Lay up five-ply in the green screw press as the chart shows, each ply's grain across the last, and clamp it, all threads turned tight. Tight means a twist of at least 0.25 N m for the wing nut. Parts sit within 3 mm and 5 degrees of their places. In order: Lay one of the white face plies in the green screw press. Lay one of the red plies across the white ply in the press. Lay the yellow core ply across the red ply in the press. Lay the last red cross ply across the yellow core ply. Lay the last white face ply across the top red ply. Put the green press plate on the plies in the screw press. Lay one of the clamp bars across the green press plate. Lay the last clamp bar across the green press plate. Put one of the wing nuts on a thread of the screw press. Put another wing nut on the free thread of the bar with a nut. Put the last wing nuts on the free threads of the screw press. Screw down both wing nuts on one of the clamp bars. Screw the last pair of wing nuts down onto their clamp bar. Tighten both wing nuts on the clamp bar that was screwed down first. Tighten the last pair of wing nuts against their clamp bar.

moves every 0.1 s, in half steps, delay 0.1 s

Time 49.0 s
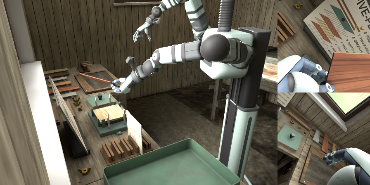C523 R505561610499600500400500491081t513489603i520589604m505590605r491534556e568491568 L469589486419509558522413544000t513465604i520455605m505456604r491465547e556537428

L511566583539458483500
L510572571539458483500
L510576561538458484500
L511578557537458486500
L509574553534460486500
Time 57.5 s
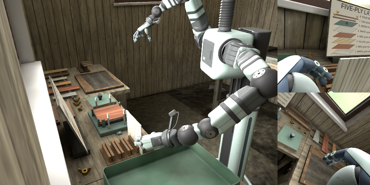C523 R505561610499600500400500491081t513489603i520589604m505590605r491534556e568491568 L500625429462549578590498544020t513477605i520445605m505444606r492466555e596560404

L500502510t500494500i499505500m500506500
Lt500495500i499505500m500506500
Lt500495500i500505500m500506500
Lt500495500i500505500m500506500
Lt500494500i500505500m500506500
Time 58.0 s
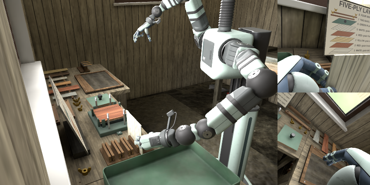C523 R505561610499600500400499491081t513489603i520589604m505590605r491534556e568491568 L499626431462549578590498545003t513469605i520452605m505454606r492466555e595560404

Lt500497500i500505500m500502500
Lt501485493i498506497m499508495r500500499
Lt504471484i497512493m498514490r500500497
Lt506462474i495517489m498519486
L500490503t506464476i496517491m498518488
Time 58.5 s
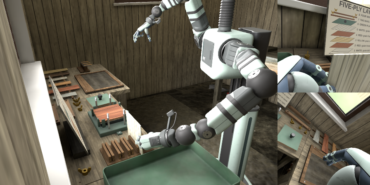C523 R505561610499600500400500491081t513489603i520589604m505590605r491534556e568491568 L499626431462549578590498545000t513466604i520456605m506456605r492466554e595560404

L500476503r500500498
L502454501r500500498
L500432500m498519488r500500498
L500408500
L499388502t505465477i495518490r500500498
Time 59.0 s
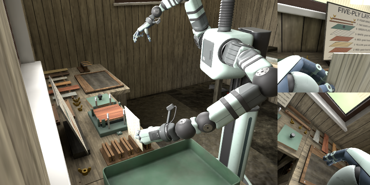C523 R505561610499600500400500491081t513489603i520589604m505590605r491534556e568491568 L499615430462549578589498545000t513465604i520455605m505456605r492466551e604559403

L498378506
L494382511502498497500
L488394521509492492500r500499498
L483412535517488488500
L473434553525482484500
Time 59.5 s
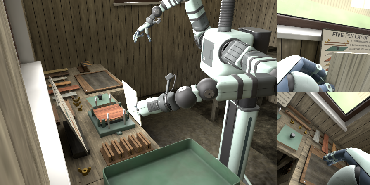C523 R505561610499600500400500491081t513489603i520589604m505590605r491534556e568491568 L497586433460547579587493548000t513465604i521455605m505456605r492465548e608557403

L465452570533476480500
L459472585539470477500t505466478r500499499
L454486594544466473500
L455500599547462473500e410456523
L458510602547462473500
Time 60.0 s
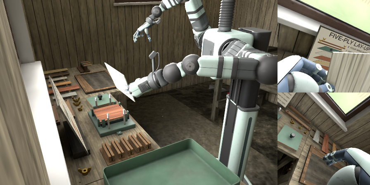C523 R505561610499600500400500491081t513489603i520589604m505590605r491534556e568491568 L486577453448529580568458560000t513465604i521455605m505456605r492464547e591545406

L462524603548460474500
L465530602548458474500
L469538603547458476500
L472546600546458478500
L480554594545456479500
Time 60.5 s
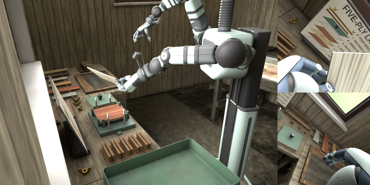C523 R505561610499600500400499491081t513489603i520589604m505590605r491534556e568491568 L475584480426512566533421552000t513465604i521455605m505456605r492464547e564538421

L486558586542456479500
L492564578540458481500
L498568570539458483500e435546573
L504574562539458483500e444552571
L508578557538458484500e453556570
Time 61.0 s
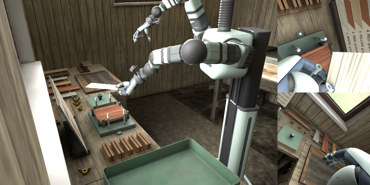C523 R505561610499600500400500491081t513489603i520589604m505590605r491534556e568491568 L471601501407507536502403524000t513465604i521455605m505456605r492464547e544546441

L508574555536460487500
L510570549531464486500
L507552536523472490500
L505532522515482494500
L504514508
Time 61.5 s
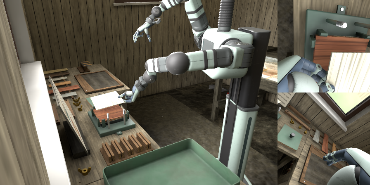C523 R505561611500600500400500491081t513489603i520589604m505590605r491534556e568491568 L472619512401512509487401495000t513465604i521455605m505456605r492464547e538558455

L504504501503498500500
hold
hold
hold
hold
hold
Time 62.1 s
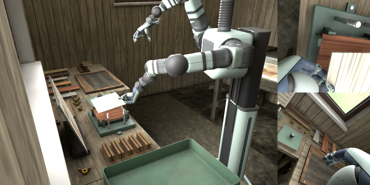C523 R505561610499600500400500491081t513489603i520589604m505590605r491534556e568491568 L472621513401513507487401493000t513465604i521455605m505456605r492464547e538559455

L502498497
hold
hold
hold
L508512493496502492500
L511528489493502487500
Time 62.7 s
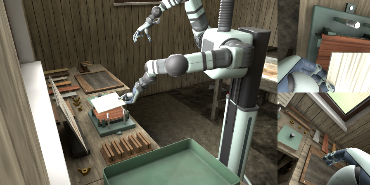C523 R505561610499600500400500491081t513489603i520589604m505590605r491534556e568491568 L472621512401513507486401493000t513465604i521455605m505456605r492464547e538559455

L509538489494500488500
L505538494496500492500t503473485i496514493m498515491
L502528497497502490500t501490496i498505498m499505497
L501516498499502489500t500501500i501500500m500499500
L501506498498500486500i502500500
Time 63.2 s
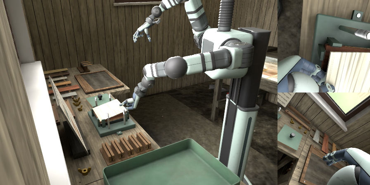C523 R505561610500600500400500491081t513489603i520589604m505590605r491534556e568491568 L473630510404525507474403498000t513466604i519454605m505455605r492464547e537562456

L500500500498500483500i501499500m500499500
L497498500499500482500t500500499
L498498499501500483500t500502500i500497500m500497500
L500498500500500487500t500507500i500493500m500493500r500501502
L500500500499500492500t500508500m500492499r500502505
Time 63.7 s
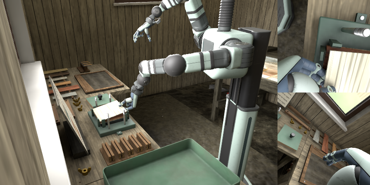C523 R505561610499600500400499491081t513489603i520589604m505590605r491534556e568491568 L473631510408539507460408498005t513469604i520451605m505453605r492464547e536560460

Lt500505500i500496500m500491500r500502507
Li499500500
L502502497m500493501r500500504
hold
Lm500495502
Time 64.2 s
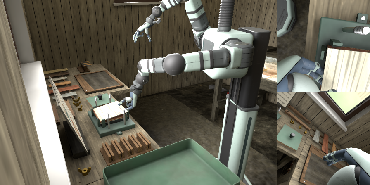C523 R505561610499600500400499491081t513489603i520589604m505590605r491534556e568491568 L473631511409541507459409498014t513474604i519448605m505447603r492466555e536560460

L504502498r500500501
L507502501
L515502504m501496502
L522502507i501500500m501497502
L525502510
L527504511m500502500
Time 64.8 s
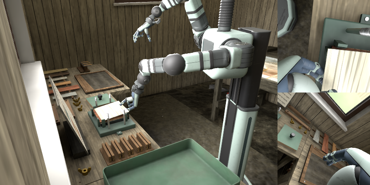C523 R505561610500600500400500491081t513489603i520589604m505590605r491534556e568491568 L475631512409541507459409498016t513474604i520448605m506444606r492466555e536560460

L527498511m500504499
L523492510
L515490507
hold
hold
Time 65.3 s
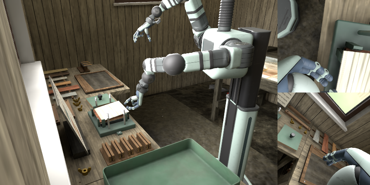C523 R505561610499600500400499491081t513489603i520589604m505590605r491534556e568491568 L481631515409541507459409499014t513474604i520448605m506447605r492466555e536560461

hold
L503506502510498503500i500499500
L505514507521496506500
L503518505523494506500
L498514503521496506500
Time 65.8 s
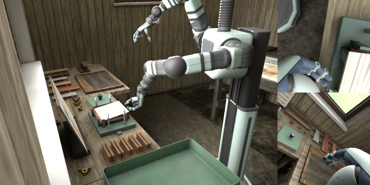C523 R505561610499600500400500491081t513489603i520589604m505590605r491534556e568491568 L481633516408537509462408487015t513474604i520447605m506447605r492466555e537563456

L493512499513498503500
L489506494
L491502495
L495500496
L504496501
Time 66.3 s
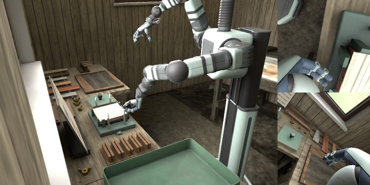C523 R505561610499600500400500491081t513489603i520589604m505590605r491534556e568491568 L478635515407536510463409482015t513474604i520447605m506447605r492466555e538565454

L513490503
L518486506
L517486508
hold
L504496501
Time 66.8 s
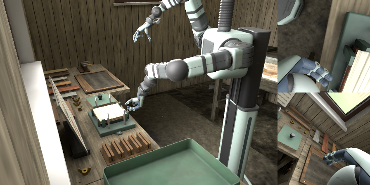C523 R505561610499600500400499491081t513489603i520589604m505590605r491534556e568491568 L481633517407536510463409482015t513474604i520447605m506447605r492466555e538564454

hold
hold
Rt500503501i500494501m500497500 L502486494495508503500t500504500i499496500m500496500
Rt500507501i500490501m500493500 L501470488488518506500t500508500i499492500m500492500
Rt500510501i500488501m500490500 L499448479478532508500t500508500i500492500m499492500
Rt500511501i500489500m500489500 L498430470469546511500
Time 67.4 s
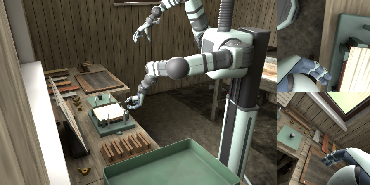C523 R505561610500600500400500491073t513496605i520579605m505584605r491534556e568491568 L481627515408534519465407495027t513480604i520441605m506441605r492466555e539559452

Rt500511500i500489500m500489500 L499420463463554511500
Rt500511500i500489500m500489500 L502420458462556513500i500499500m500499500
Rt500511500i500496500m500488500 L505426455460558515500e528448455
Rt500504500i500496500m500495500 L510434452459558513500
Rt500503500m500495500 L515444448457558512500
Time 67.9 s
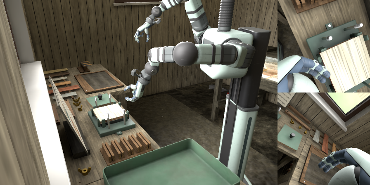C523 R505561610499600500400499491046t513510605i520568606m505568605r491534556e568491568 L482609506420535549483409538032t513483604i520438605m505438605r492466555e543545443

Rt500499500i500499500m500499500 L519452446459558511500
Rt500510499i500495499m500494499r500500499 L522454446459558511500
Rt500501500i500499500m500499500r501500500 L522454446460558512500
Rt500502500i500498500m500498500 L522456446460558512500
Ri500501500m500502500 L522456449457558512500
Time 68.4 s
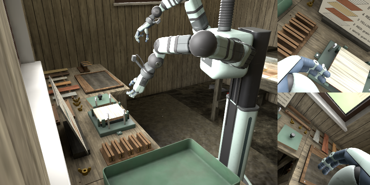C523 R505561610499600500400500491038t513514605i520564605m505564605r492534555e568491568 L488596491450553569525433570032t513483604i520438605m505438605r492466555e558533428

Rm500501500 L524458447457558512500e547482466
Rr499500500 L522458449459558511500e546490468
L524460447457558509500e544492471
L524462447457558509500
L525466449457558509500
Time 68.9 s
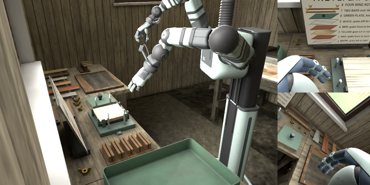C523 R505561610499600500400499491039t513513605i520565605m505565605r491533556e568491568 L494587478477574563564462567032t513483604i520438605m505438605r492466555e568530421

L525468449457558509500
L527468447455558508500
L527472447457556507500
L528472448457556507500
L530472450455558508500
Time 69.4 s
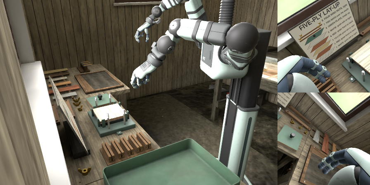C523 R505561610499600500400500491039t513513605i520565605m505565605r491533556e568491568 L502579461499595532595491530032t513483604i520438605m505438605r492466555e581528415

L528474451457556509500
L526476457461552507500
L520482468469538504500
L513488480480524502500
L507494491490512500500
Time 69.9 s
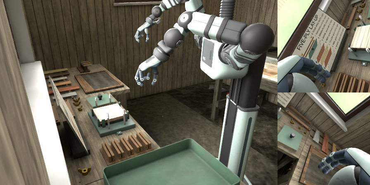C523 R505561610499600500400499491039t513513605i520565605m505565605r491533556e568491568 L508574450500600503600500494032t513483604i520438605m505438605r492466555e588528412

L504496498497504500500
hold
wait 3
R503498502 L502500504
R505498504
hold
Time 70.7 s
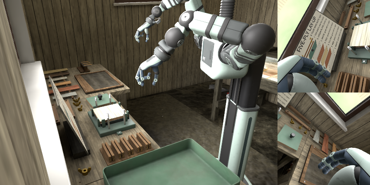C523 R505561610499600500400500491039t513513605i520565605m505565605r491533556e568491568 L508574449500600501600500491032t513483604i520438605m505438605r492466555e589528412

hold
hold
B502498502
B509493510
B519485520
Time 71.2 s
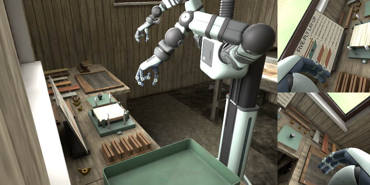C523 R504560610499600500400499490039t513513605i520565605m505565605r491533556e566491569 L509574449500600501600500492032t513483604i520438605m505438605r492466555e589528412

B530477530
B538471538
B545466546
B550463550
B552462553
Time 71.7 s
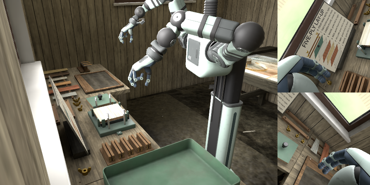C523 R470561605500600500403500476039t513513605i520565605m505565605r491533556e538491573 L498574447500600501600500507032t513483604i520438605m505438605r492466555e584528422

B552462553
B550463551
B546466546
B539471540
B530477532
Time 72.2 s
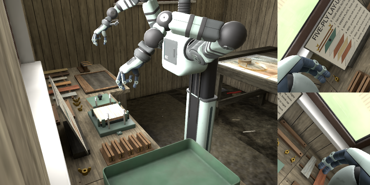C523 R431561592500600500409500459039t513513605i520565605m505565605r491533556e505491573 L487574442500600501597500524032t513483604i520438605m505438605r492466555e577528432

B520484522
B511492511
hold
hold
hold
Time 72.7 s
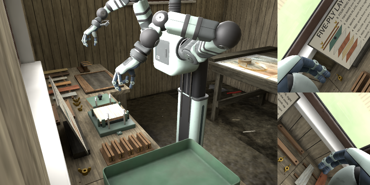C523 R424560588499600500411499455039t513513605i520565605m505565605r491533556e498491572 L487574440500600501596500528032t513483604i520438605m505438605r492466555e575528434

hold
hold
hold
hold
hold
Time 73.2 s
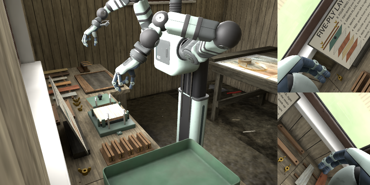C523 R423561588500600500411500455039t513513605i520565605m505565605r491533556e498491572 L486574440500600501596500528032t513483604i520438605m505438605r492466555e575528434

hold
hold
L500500503
R500508503e497510500 L500508503e497508500
R500522503e497524500 L500520503e497522500
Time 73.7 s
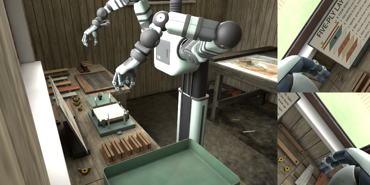C523 R423561588499600500411499455039t513513605i520565605m505565605r491533556e498492572 L486575440500600501596500528032t513483604i520438605m505438605r492466555e575529434

R502536501e497538500 L502534501e497536500
R502546501e496544499 L502544501e498544499
R503552502e494546498 L502552501e498546499
R502550504e494544498 L502550504e498544499
R500542503e497542500 L502540504e497540500
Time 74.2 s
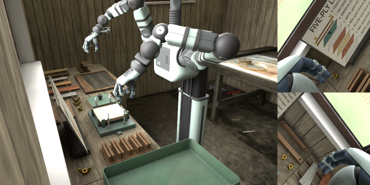C523 R424574588499600500411500455039t513513605i520565605m505565605r491533556e497503572 L486587439500600501596500528032t513483604i520438605m505438605r492466555e575540434

R500538503e499540502 L500534503e497540500
R502538504e500542500 L502536501e497540500
R503540502e498544499 L502542501e497542500
R502542501e498544499 L502542501e497542500
R502544501e497544500 L502542501e497542500
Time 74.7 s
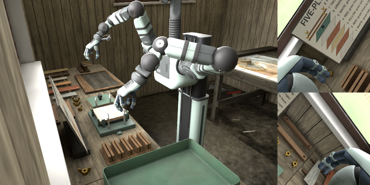C523 R424585588499600500411499455039t513513605i520565605m505565605r491533556e497514572 L486598439500600501596500528032t513483604i520438605m505438605r492466555e575551434

R500540503e497542500 L502538504e497540500
R500536503e500540500 L502536504e497538500
R500528503e502540501 L503528502e498536503
R503516502e504528501 L502514501e498522503
R503504502
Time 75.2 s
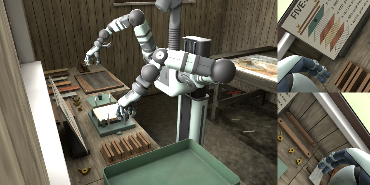C523 R423593588499600500411500455039t513513605i520565605m505565605r491533556e498524572 L486606439500600501596500528032t513483604i520438605m505438605r492466555e575561434

hold
hold
hold
R501506498
R508526486500498500500
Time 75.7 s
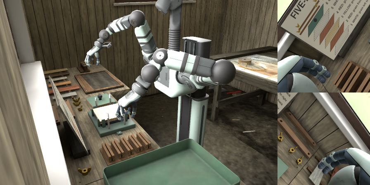C523 R424593588499600500411500455039t513513605i520565605m505565605r491533556e498524572 L486606440500600501596500528032t513483604i520438605m505438605r492466555e575561434

R515552471
R522578453500496500500
R524598440500494500500e488518470
R527608437500494500500e487508490
R527608440500496500500e481504508
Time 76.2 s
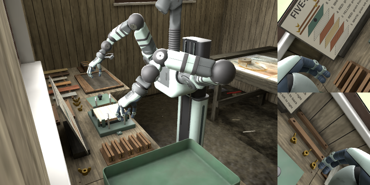C523 R429615575500600500413500451039t513513605i520565605m505565605r491533556e495527565 L486606439500600501596500528032t513483604i520438605m505438605r492466555e575561434

R525600449500496500500e468506518
R521584461499496502500e460514512
R512548479e472514500
R505518494
hold
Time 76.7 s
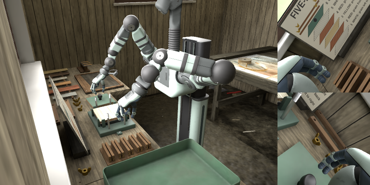C523 R433632566499600500414499449039t513513605i520565605m505565605r491533556e489529567 L486606439500600501596500528032t513483604i520438605m505438605r492466555e575561434

hold
R500514503
R499532504
R499540504
R500536503t500502500i500499500m500499500
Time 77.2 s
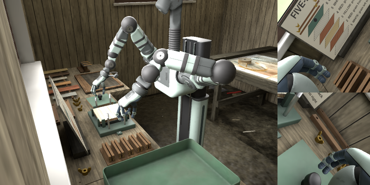C523 R433637566499600500414499449039t513513605i520565605m505565605r491533556e486531567 L486606439500600501596500528032t513483604i520438605m505438605r492466555e575561434

R502526501500498500500t500505500i500496500m500495500
R502516501
R503508502t500505500i500496500m500495500
Rt500505500i500496500m500495500
R500500503t500505500i500496500m500495500
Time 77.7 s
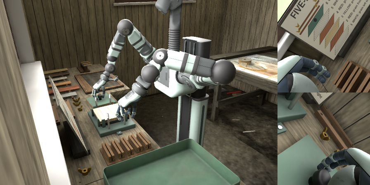C523 R433642566499600500414500448028t513519605i520560605m505559605r491533556e481535567 L486606439500600501596500528032t513483604i520438605m505438605r492466555e575561434

Rt500505500i500496500m500495500
Rt500500499i500496500m500495500
Ri500496500m500495500
Ri500496500m500499500
Ri500496500m500501500
Ri500499500m500499500
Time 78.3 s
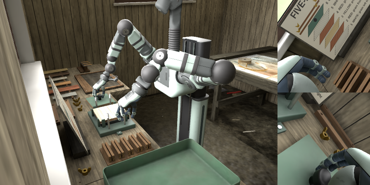C523 R432642566499600500414500448022t513519604i520554605m505554605r491533556e481535567 L486606439500600501596500528032t513483604i520438605m505438605r492466555e575561434

Rt500505500m500497499r500500499
Rt500509499i500498499m500495498r500500497
Rt500505499i500499499m500497499
Rt500505499i500498499m500497499e496492518
Rt500505499i499497499m500496499r500500498e493480551
Rt500506499r500500498e490476577
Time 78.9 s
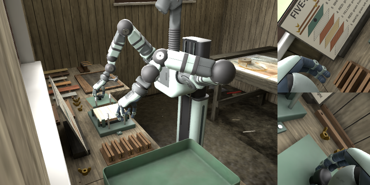C523 R432642566499600500414500449019t513521604i520554605m505552605r491533553e480533572 L486606439500600501596500528032t513483604i520438605m505438605r492466555e575561434

Rt501507499i499496500m500496499r500500498e487480587
Rt501508498i500496499m500495498r500500498e485486587
Rr500501498e483494589
Ri500495499r500501498e483504589
Ri499496499m499495498r500501498e483512589
